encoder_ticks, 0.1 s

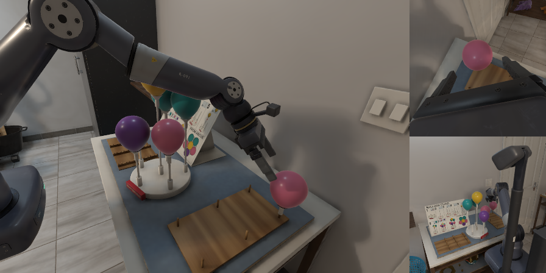R joints 17 57 52 -32 41 52, 725 -279 1048, 41 -48 -77, -76 -65 0, 110. Torso joints 578. Base. Camera 321 -548 1340, 50 74 -45, 84 -54 5
2237,2693,2642,1687,2512,2637,110,578,0,0,2048

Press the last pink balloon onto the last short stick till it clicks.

2239,2721,2609,1684,2521,2632,110,578,0,0,2048
